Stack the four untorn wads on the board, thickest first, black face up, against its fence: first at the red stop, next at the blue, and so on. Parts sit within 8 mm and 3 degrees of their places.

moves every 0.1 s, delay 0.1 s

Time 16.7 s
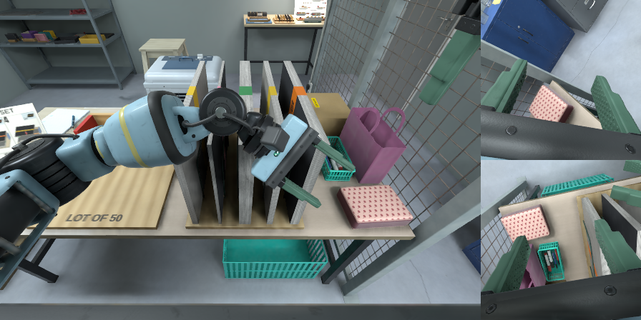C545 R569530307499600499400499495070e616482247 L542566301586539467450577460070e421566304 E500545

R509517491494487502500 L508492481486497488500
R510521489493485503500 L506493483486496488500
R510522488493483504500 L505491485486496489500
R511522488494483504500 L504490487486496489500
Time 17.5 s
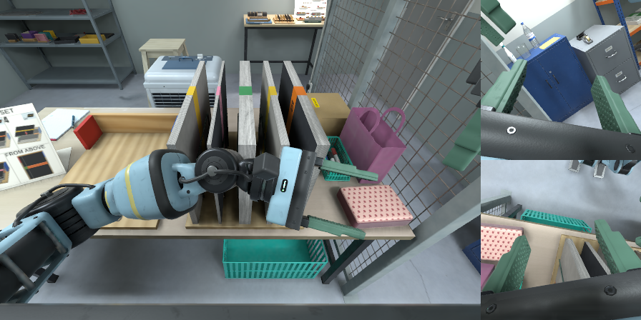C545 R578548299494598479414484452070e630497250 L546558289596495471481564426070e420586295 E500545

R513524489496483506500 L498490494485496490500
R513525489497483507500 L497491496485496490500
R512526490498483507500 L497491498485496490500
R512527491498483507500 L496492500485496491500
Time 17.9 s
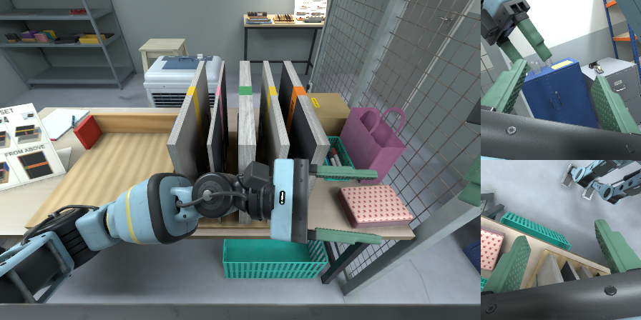C545 R583559294490596472431473432070e637508248 L545554287595475481495548412070e421596289 E500545

R512527491499483507500 L495493501485496491500
R512529491500483507500 L494495503485495491500
R511530492501484507500 L494496504484495491500
R511530493502484507500 L493497506485495492500
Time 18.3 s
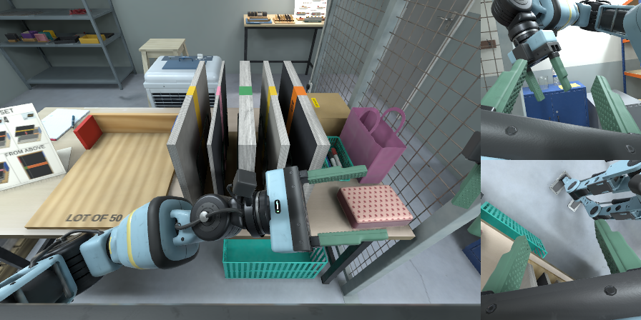C545 R589572290488594468454466418070e642520246 L543551288591459495506527404070e422605280 E500545

R510532493503483507500 L493499507485495492500
R509533494504483507500 L493501509484494492500
R509534495505483507500 L492504510484493493500
R508534495506483506500 L492507512484493494500
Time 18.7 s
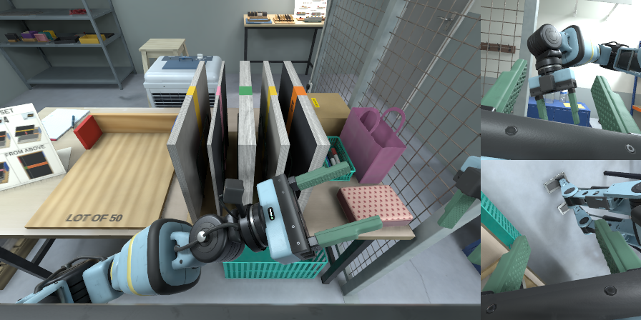C545 R593586287486594469480467408070e646533241 L539551292585449513516502401070e424613270 E500545

R507535496506484506500 L492510514484493494500
R506536497507484505500 L492513515485492495500
R505537497508484505500 L492517516485491496500
R504537498509484504500 L491521518485490498500
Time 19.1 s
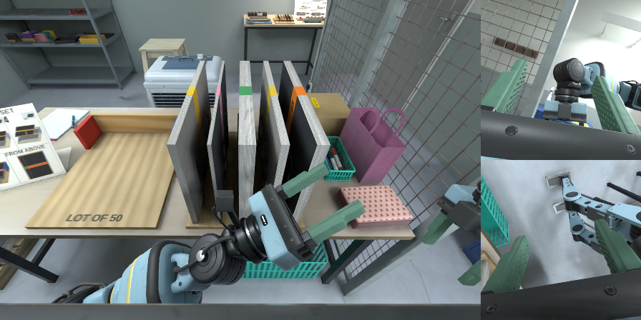C545 R596600286484595474503474403070e648542236 L536555297579448531525481405070e425618262 E500545

R503537499510484503500 L491525519485489499500
R502535501510485502500 L491528519485489500500
R501535501511486502500e499516486 L490531518485489501500
R500533502512486501500e498514487 L489534518486488502500
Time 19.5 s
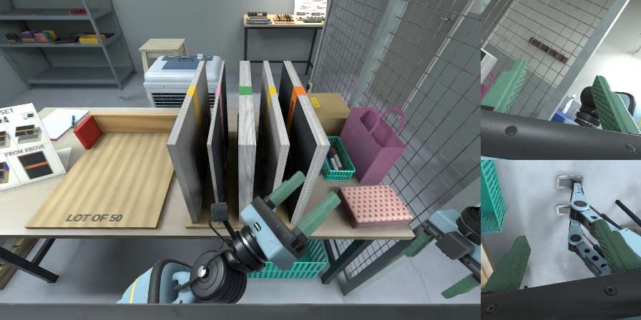C545 R597617285485598485529490405070e648554229 L532567306570457557540457419070e426623252 E500545

R499531503512486499500e499513488 L489537518487487503500
R498528504513486499500e498510491 L489539518488487504500e505507476
R497528504513486498500e498508493 L488542517489487505500
R495525505513487497500 L487543515490486506500
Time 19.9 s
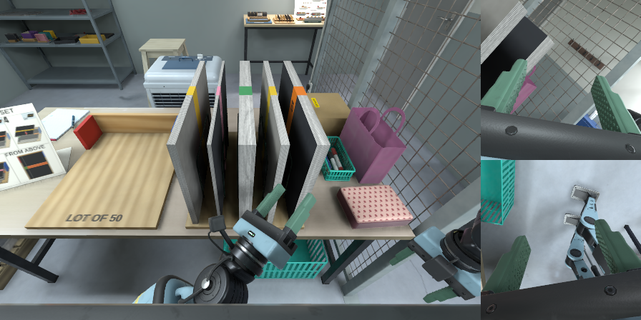C545 R597631286487599500549506413070e647558225 L527584313560473576556446437070e427626242 E500545

R493522506513487497500 L486545514491485508500
R492519507513487497500 L486545513492486509500
R490517508513488496500e499507502 L485546512493486509500
R486515510514488496500 L485546511494486510500
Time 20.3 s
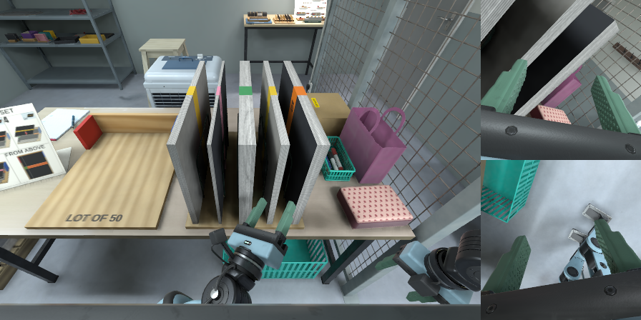C545 R594640288490598514564517425070e647558226 L521601319546488588571446455070e430627235 E500545

R481512512514488496500 L485545510496486511500
R477509514514489496500 L485543508498486512500e507501496
R474506516514489496500 L485542508499487513500e506501501
R470503519514489495500 L486540508500488513500e508501501
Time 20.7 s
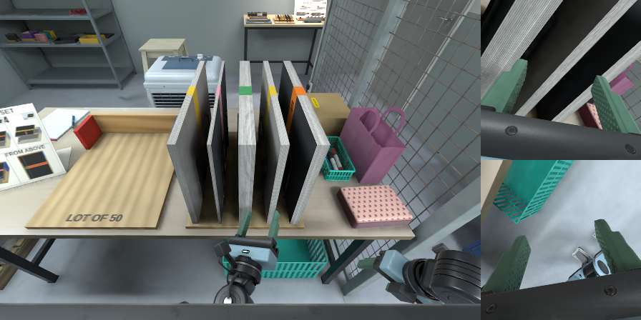C545 R586645293492594532578527443070e643572223 L514621323527500596587457475070e433628231 E500545

R467500521515489495500 L487538507501489514500e510500501
R464496522515490495500 L488536507502490515500
R463492522515491494500 L488534507502491515500
R461488524516492494500 L490530506502492514500
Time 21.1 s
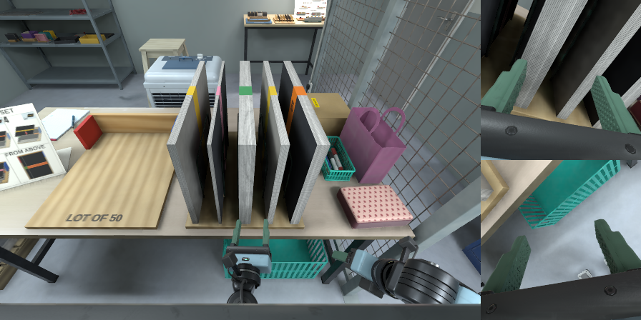C545 R572646302491586550588531463070e634591223 L509637326511502599597476490070e437628232 E500545

R460485524516492494500 L491525506502494513500
R460481524516493494500 L493520504502495511500
R459477524516493494500 L495515503501496508500
R460473522516494493500e464528517 L498507502500498505500
